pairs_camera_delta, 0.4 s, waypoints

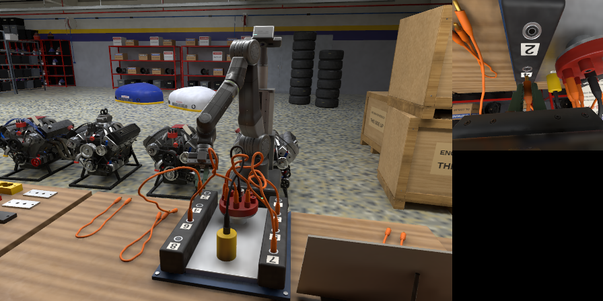R -91 123 1070, -6 87 -49, 100 3 -8, 14. Base. Camera 577, 1 -96 -29

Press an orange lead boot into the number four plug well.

position x=-1 y=+23 z=-19 rotation rx=-0.3 ry=-0.2 rz=-0.3 grip=-14 | base forward=+0 left=+0 turn_left=+0.0
